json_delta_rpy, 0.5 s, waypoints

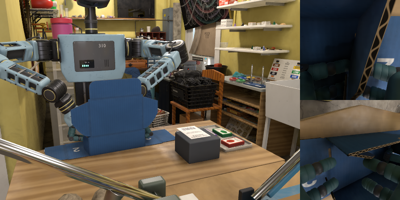R 435 -80 917, 8 53 -84, -8 85 53, 37, tips 19 -27 112, 19 26 112, -19 26 112, -19 -26 112. L 462 94 871, 0 0 -100, -3 100 0, 0, tips 19 7 105, 19 -6 105, -19 -6 105, -19 6 105. Base. Camera 1384 -198 1290, -91 34 -24, 36 93 -1

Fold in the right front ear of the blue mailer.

{"right": {"position": {"x": 2.1, "y": -106.7, "z": 42.6}, "rotation": {"roll": -0.5, "pitch": 5.2, "yaw": 14.1}, "grip": 0.34, "thumb": {"thumb_x": 0.0, "thumb_y": 0.0, "thumb_z": -0.4}, "index": {"index_x": 0.0, "index_y": 0.9, "index_z": -0.6}, "middle": {"middle_x": 0.0, "middle_y": 0.7, "middle_z": -0.4}, "ring": {"ring_x": 0.0, "ring_y": -0.9, "ring_z": -0.5}}, "left": {"position": {"x": 0.5, "y": 0.1, "z": -9.5}, "rotation": {"roll": 0.1, "pitch": 0.3, "yaw": -0.1}, "thumb": {"thumb_x": 0.1, "thumb_y": -11.9, "thumb_z": -9.2}, "index": {"index_x": 0.0, "index_y": 18.1, "index_z": -16.2}, "middle": {"middle_x": 0.0, "middle_y": 17.8, "middle_z": -16.3}, "ring": {"ring_x": 0.0, "ring_y": -18.2, "ring_z": -16.3}}}
